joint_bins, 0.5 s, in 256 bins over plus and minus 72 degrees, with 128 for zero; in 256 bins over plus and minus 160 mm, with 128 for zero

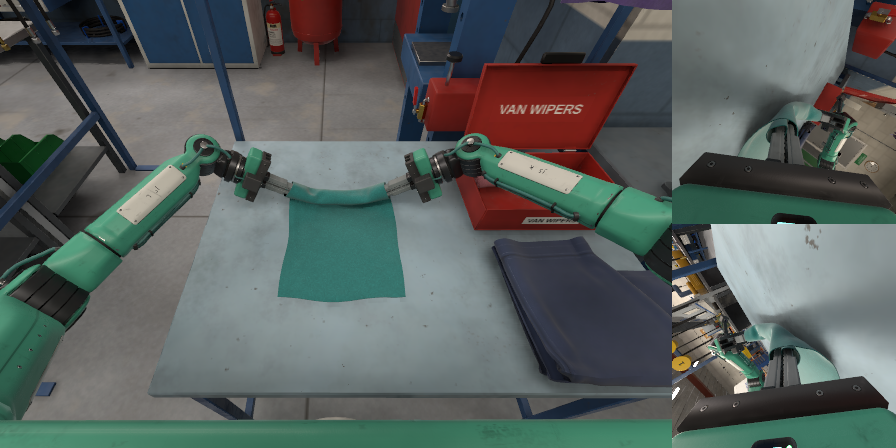R joints 68 41 -82 77 -44 54 -156, 666 -116 53, -1 87 -50, -26 -48 -84, 2. L joints 49 33 -48 77 -72 68 -144, 672 105 53, 0 -87 -49, 27 -47 84, 2. Torso joints 609. Base. Head 0 50. Camera 133 0 575, 64 0 -77, 0 -100 0

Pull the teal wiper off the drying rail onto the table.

128 123 128 119 127 131 125 0 130 124 127 118 127 130 122 1 128 128 128 128 128 128
